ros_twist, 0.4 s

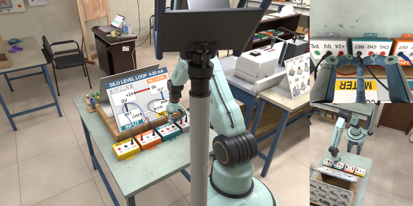R 480 -89 98, 3 0 -100, 49 87 2, 9, tips 0 -11 132, 11 5 133, -13 5 133. Base. Camera -372 534 907, 73 -42 -54, -52 -86 -2

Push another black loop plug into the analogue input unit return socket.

twist: {linear: {x: 0.018, y: 0.000, z: -0.003}, angular: {x: 0.59, y: -0.30, z: -0.17}}
gripper: {position: 0.000}
thumb: {thumb_x: 0.000, thumb_y: 0.000, thumb_z: 0.000}
index: {index_x: 0.000, index_y: 0.000, index_z: 0.000}
middle: {middle_x: 0.000, middle_y: 0.000, middle_z: 0.000}
cmd_vel: {linear: {x: 0.000, y: 0.000}, angular: {z: 0.000}}
